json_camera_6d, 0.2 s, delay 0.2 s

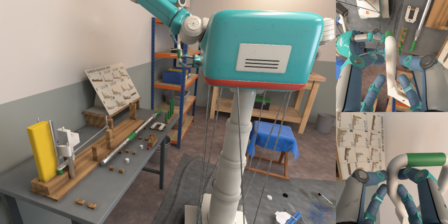R 78 -317 1198, -99 -6 11, 10 -91 39, 21, tips 0 -16 122, 18 0 122, 0 18 122, -17 0 122. L 63 -422 1160, 3 94 35, -79 24 -57, 34, tips 0 24 122, 25 0 122, 0 -24 122, -24 0 122. Base. Camera 584, 4 -93 -37
{"right": {"position": [0.078, -0.317, 1.198], "rotation": [-0.075, -0.402, -0.912, 0.097, -0.914, 0.395], "gripper": 0.021, "thumb": [0.000, -0.016, 0.122], "index": [0.018, 0.000, 0.122], "middle": [0.000, 0.018, 0.122], "ring": [-0.017, 0.000, 0.122]}, "left": {"position": [0.063, -0.422, 1.160], "rotation": [0.614, 0.259, -0.746, -0.789, 0.236, -0.568], "gripper": 0.034, "thumb": [0.000, 0.024, 0.122], "index": [0.025, 0.000, 0.122], "middle": [0.000, -0.024, 0.122], "ring": [-0.024, 0.000, 0.122]}, "base": [0.000, 0.000, 0.000]}

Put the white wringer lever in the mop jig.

{"right": {"position": [0.079, -0.317, 1.198], "rotation": [-0.075, -0.401, -0.913, 0.098, -0.914, 0.394], "gripper": 0.006, "thumb": [0.000, 0.004, 0.110], "index": [-0.012, 0.003, 0.102], "middle": [-0.001, -0.011, 0.102], "ring": [0.009, 0.003, 0.107]}, "left": {"position": [0.065, -0.407, 1.166], "rotation": [0.617, 0.258, -0.744, -0.787, 0.227, -0.574], "gripper": 0.037, "thumb": [0.000, 0.025, 0.123], "index": [0.025, 0.000, 0.123], "middle": [0.000, -0.026, 0.123], "ring": [-0.025, 0.000, 0.123]}, "base": [0.000, 0.000, 0.000]}
